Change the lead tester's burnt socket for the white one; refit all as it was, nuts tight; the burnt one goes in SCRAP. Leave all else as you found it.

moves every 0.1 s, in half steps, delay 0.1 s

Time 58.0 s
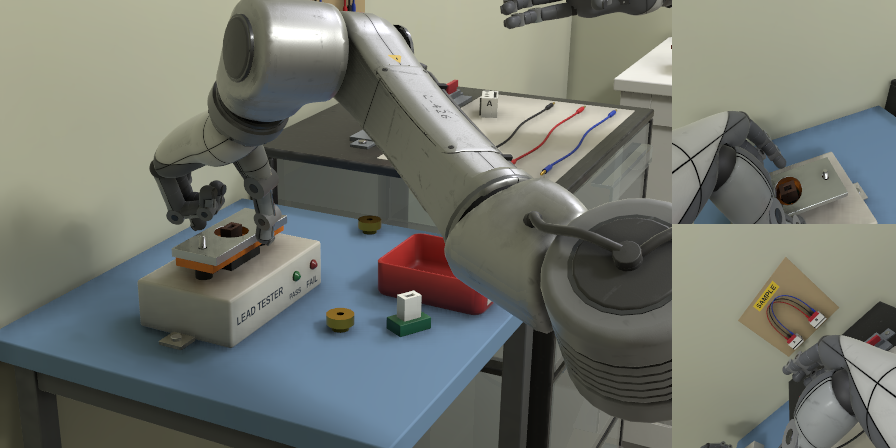C521 R564561575433511426428514568104t509490633i525612635m507613635r489613631e686608582 L478599490517593533591499458037t513486634i517413635m506453580r489456571e548577397

hold
hold
L501498497501500502500i500502500
Lt501496500i500505500
Lt501493500
L502498499500498500500t502491500i500505500
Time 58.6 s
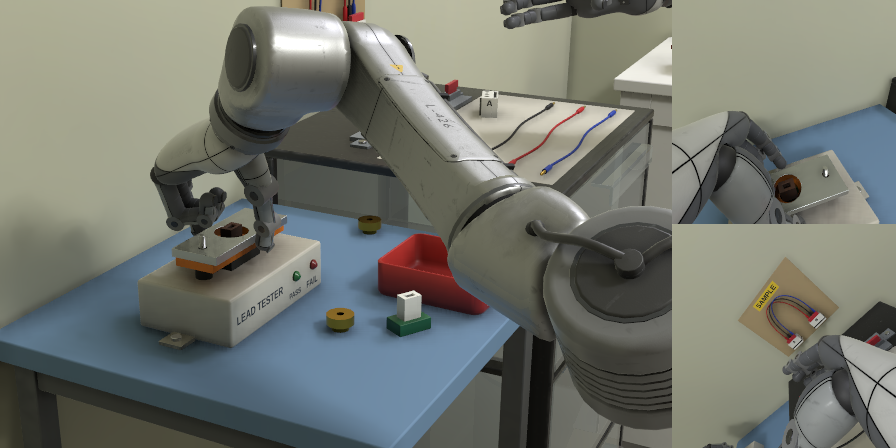C521 R564561575433511426428514568104t509490633i525612635m507613635r489613631e686608582 L478599490516593534591500458033t513484634i517416636m506453580r489456572e548577397

Lt501498500i500505500
Lt499504500i499505500
Lt500496499i500506499m500500499r500500499
L501496497t501488498i501511498m500500497r500500497
L503484496t501482497i502516496m500500496
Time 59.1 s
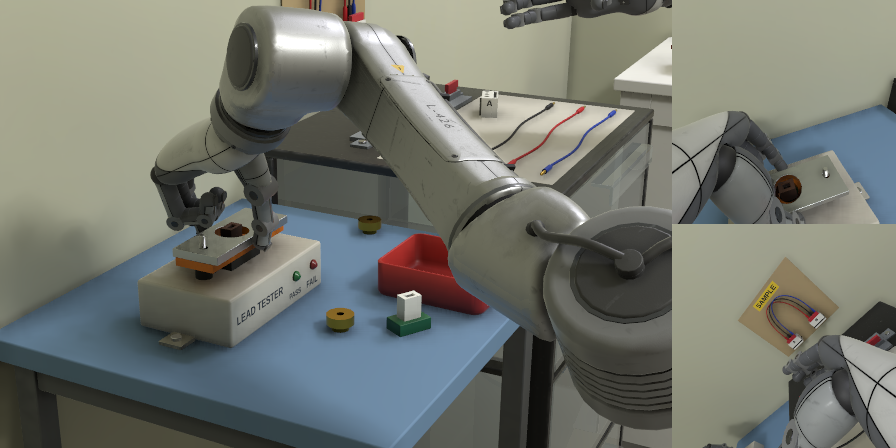C521 R564561575433511426428514568104t509490633i525612635m507613635r489613631e686608582 L478599490516593534591500458029t513482634i516421635m506453579r489456571e548578397

L503470496t501484498r500500497
L502458499t501482497i502517496m500500497r500500497
L503456501502500499500t501482497m501500497r500500497
L512454512504500498500t501482497m501500497r500500497
L525458528507500496500t501482497m500500497r500499497
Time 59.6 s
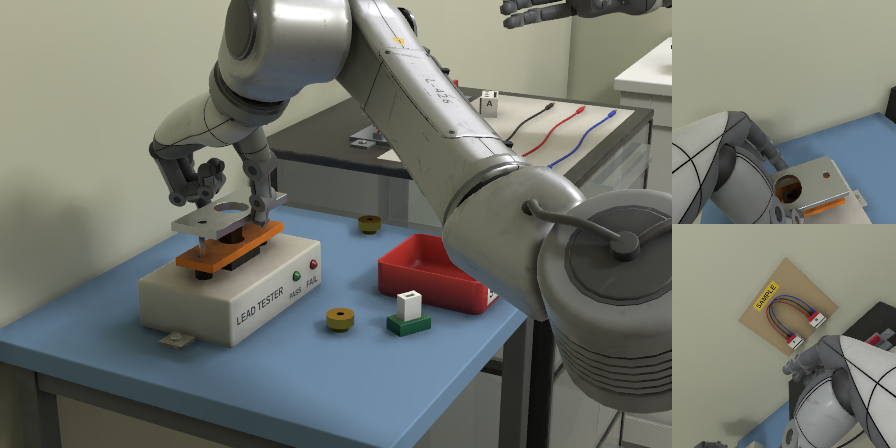C521 R564561575433511426428514568104t509490633i525612635m507613635r489613631e686608582 L479590491516592535591500458027t513481634i517422635m507453574r489456566e546574397

L543472552507500496500t501482497m500500497r500499497
L559490574507500496500t501482497m500500497r500499497
L566510588507500496500t501482497m500500497r500499497
L568526589509500496500t501482497m500499498e513530549
L565542582507500496500t501482497m500499498r500499498
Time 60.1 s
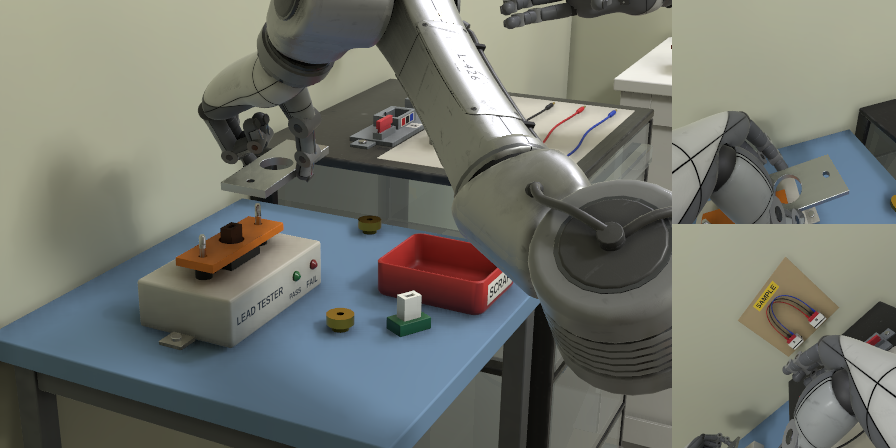C521 R564561575433511426428514568104t509490633i525612635m507613635r489613631e686608582 L493589510519589541591499459027t513480634i517422635m507453569r489454561e548578407

L559554574507502496500t501482497m500499499
L551570564507502496500t501482497m500499499
L542578553507500496500t501482497
L527572531507500496500t501482497
L515558513t501482497
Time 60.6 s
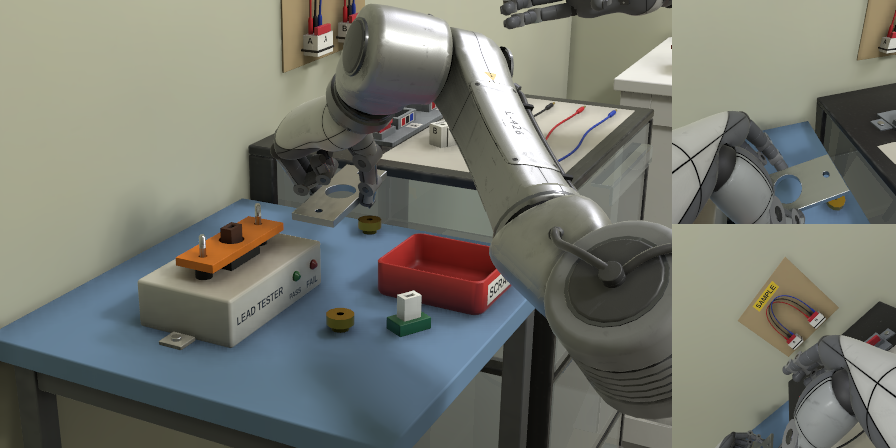C521 R564561575433511426428514568104t509490633i525612635m507613635r489613631e686608582 L505607526523586545591498458028t513480634i517422635m507451568r489454560e555590416

L504540500t501482497
L501524497t501482497
L501512497t501482497
Lt501482497
Lt501482497
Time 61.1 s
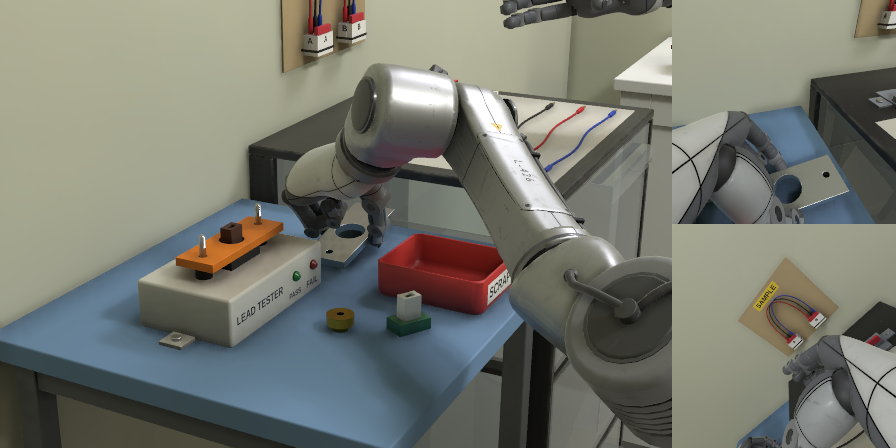C521 R564561575433511426428514568104t509490633i525612635m507613635r489613631e686608582 L505613527523586546591499458028t514480634i517422635m507451568r489454560e557593416

Lt501482497
Lt501487498i501513498
Lt500495499i500504499
L501498497503500501500t500501500i500499500
hold
L501496497t500501500
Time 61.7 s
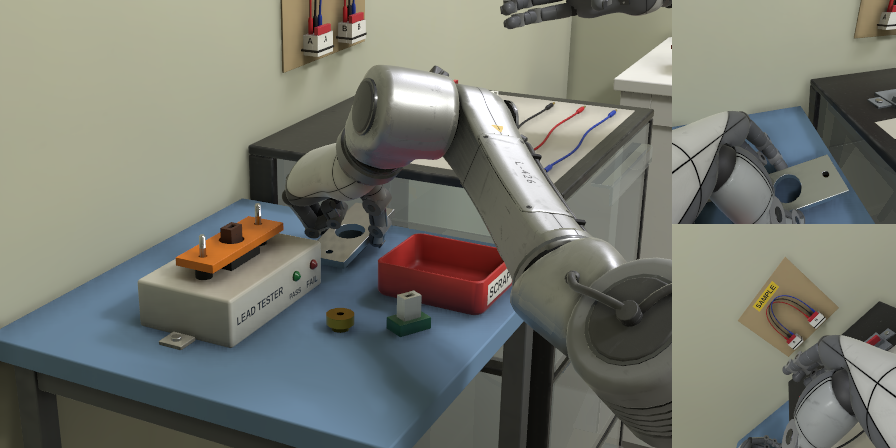C521 R564561575433511426428514568104t509490633i525612635m507613635r489613631e686608582 L505613527523585547591499458030t513482634i516420635m507451568r489454560e558594416

L502486499t500501500i500499500
L500472496498498501500t499503500i500497500
L493460486495498503500t499505500i500493500m500501504r500501503
L482454473491500504500t499503500m500501506r500501506
L468454453491500504500m500500506r500501506
